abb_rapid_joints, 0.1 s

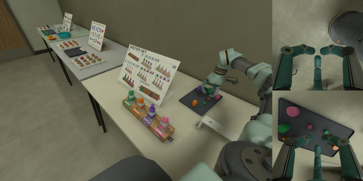R joints 78 85 -83 60 -121 101 34, 343 -732 82, 1 -3 -100, 2 100 -3, 26, tips 0 -21 147, 18 10 146, -18 11 146. L joints 94 59 -76 122 -126 130 -84, 398 286 206, 0 1 -100, -19 -98 -1, 15, tips 0 16 132, 14 -8 132, -14 -8 132. Torso joints 287. Base. Camera 97 -46 572, 66 -40 -64, -52 -86 0
T_ROB_R: MoveAbsJ [77.8,85.0,-82.6,59.5,-121.0,101.3,34.2], vmax, fine, tool0;
T_ROB_R: g_MoveTo 25.7;
T_ROB_R: Set_thumb [0.0,-21.0,146.8];
T_ROB_R: Set_index [17.8,10.3,146.2];
T_ROB_R: Set_middle [-18.2,10.6,146.2];
T_ROB_L: MoveAbsJ [94.1,59.3,-76.2,121.9,-126.3,130.3,-83.8], vmax, fine, tool0;
T_ROB_L: g_MoveTo 15.2;
T_ROB_L: Set_thumb [0.0,15.5,132.2];
T_ROB_L: Set_index [13.8,-7.5,132.5];
T_ROB_L: Set_middle [-13.6,-7.5,132.4];
Set_torso [286.5];
Set_base [0.0,0.0,0.0];

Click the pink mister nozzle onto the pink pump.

T_ROB_R: MoveAbsJ [75.3,81.0,-83.0,45.7,-117.3,97.2,25.0], vmax, fine, tool0;
T_ROB_R: Set_thumb [0.0,-20.8,146.5];
T_ROB_R: Set_index [18.0,10.3,146.2];
T_ROB_R: Set_middle [-18.3,10.7,146.2];
T_ROB_L: g_MoveTo 15.7;
T_ROB_L: Set_thumb [0.0,15.3,132.3];
T_ROB_L: Set_index [13.7,-7.4,132.6];
T_ROB_L: Set_middle [-13.8,-7.7,132.6];
Set_base [0.0,0.1,0.0];
